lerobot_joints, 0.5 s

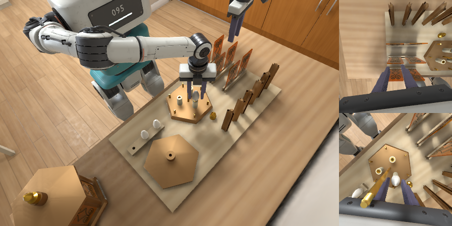R joints 105 -9 -115 71 -66 70 -61, 444 95 125, 0 0 -100, 71 70 0, 41. L joints 109 82 -100 113 96 -98 -138, 373 405 211, 0 0 -100, 18 -98 0, 40. Torso joints 366. Base. Camera 763 -265 781, -43 29 -85, 66 75 -8
{"right_j1.pos": 104.5, "right_j2.pos": -9.5, "right_j3.pos": -114.9, "right_j4.pos": 71.2, "right_j5.pos": -66.2, "right_j6.pos": 70.2, "right_j7.pos": -61.2, "right_grip.pos": 32, "left_j1.pos": 109.2, "left_j2.pos": 81.8, "left_j3.pos": -99.7, "left_j4.pos": 113.5, "left_j5.pos": 96.4, "left_j6.pos": -97.6, "left_j7.pos": -137.8, "left_grip.pos": 31, "t1.pos": 366.4, "forward.pos": 0.0, "left.pos": 0.0, "turn_left.pos": 0.0}

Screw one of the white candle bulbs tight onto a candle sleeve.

{"right_j1.pos": 100.1, "right_j2.pos": -8.9, "right_j3.pos": -109.1, "right_j4.pos": 69.7, "right_j5.pos": -72.9, "right_j6.pos": 74.8, "right_j7.pos": -116.4, "right_grip.pos": 32, "left_j1.pos": 109.2, "left_j2.pos": 81.8, "left_j3.pos": -99.7, "left_j4.pos": 113.5, "left_j5.pos": 96.4, "left_j6.pos": -97.6, "left_j7.pos": -137.8, "left_grip.pos": 31, "t1.pos": 366.4, "forward.pos": -0.1, "left.pos": 0.0, "turn_left.pos": 0.0}
